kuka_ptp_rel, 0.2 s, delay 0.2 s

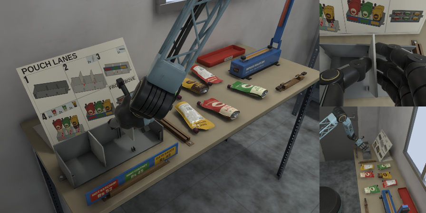R joints 2 51 32 111 65 -52 40, 804 162 116, 67 -27 -70, -28 -95 10, 0, tips 0 -12 175, 30 10 178, 0 9 178, -30 9 178. Torso joints 581. Base. Camera 276 632 642, 52 -64 -56, -78 -63 0

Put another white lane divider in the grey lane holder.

PTP_REL {A1 -0.10, A2 1.46, A3 -0.36, A4 -0.47, A5 -1.08, A6 0.10, A7 0.96}
